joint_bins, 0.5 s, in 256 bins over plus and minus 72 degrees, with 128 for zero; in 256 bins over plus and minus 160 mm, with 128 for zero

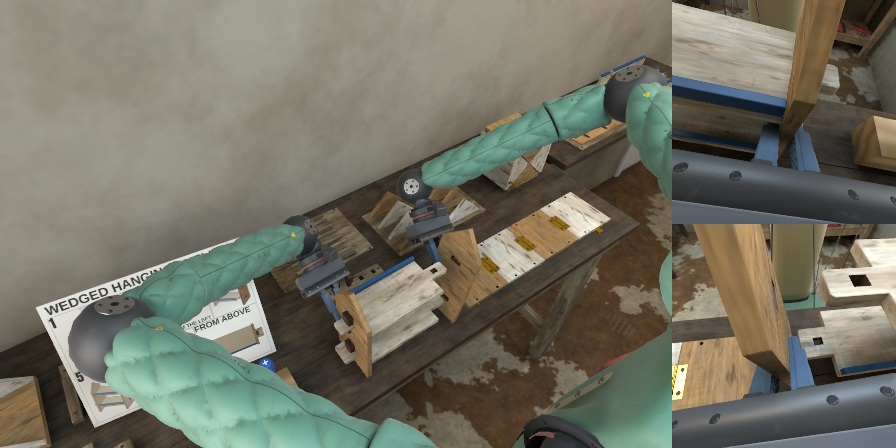R joints 91 41 -120 101 132 -85 41, 592 -187 118, -77 13 -62, 0 98 21, 12. L joints 87 32 -114 96 -47 92 -127, 605 99 128, -82 -2 -57, 0 100 -4, 12. Torso joints 786. Base. Camera 97 416 1045, 59 -36 -72, -54 -84 -3

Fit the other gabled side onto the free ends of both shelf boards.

127 127 129 127 129 128 128 0 128 128 128 128 128 128 128 0 128 128 128 128
